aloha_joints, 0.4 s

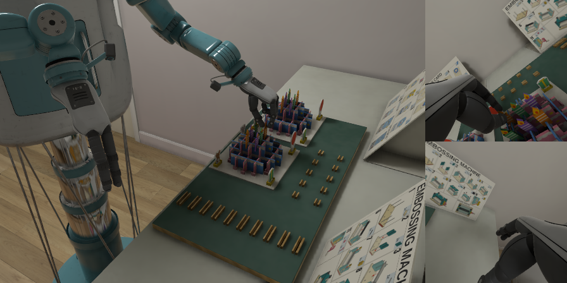R joints 92 12 -93 101 -127 87 -89, 473 19 330, 0 0 -100, 100 0 0, 96, tips 15 -12 123, 21 106 124, 4 106 125. L joints -42 29 30 124 12 -52 43, 264 511 137, 13 8 -99, -78 -61 -15, 0, tips 15 -36 124, 16 -58 125, 7 -45 64. Torso joints 458. Base. Camera 1008 -53 710, -73 38 -56, 48 88 -3
[-0.729, 0.501, 0.526, 2.162, 0.214, -0.910, 0.743, 0.00, 0.015, -0.036, 0.124, 0.016, -0.058, 0.125, 0.007, -0.045, 0.064, 1.614, 0.205, -1.623, 1.758, -2.222, 1.519, -1.554, 1.00, 0.015, -0.012, 0.123, 0.021, 0.106, 0.124, 0.004, 0.106, 0.125, 0.458, 0.000, 0.000, 0.000]

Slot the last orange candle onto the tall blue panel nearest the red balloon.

[-0.878, 0.586, 0.648, 2.224, 0.401, -0.877, 0.670, 0.01, 0.015, -0.035, 0.125, 0.016, -0.058, 0.125, 0.007, -0.045, 0.070, 1.614, 0.204, -1.623, 1.759, -2.222, 1.520, -1.553, 1.00, 0.015, -0.012, 0.123, 0.021, 0.106, 0.124, 0.004, 0.106, 0.125, 0.458, 0.000, 0.000, 0.000]
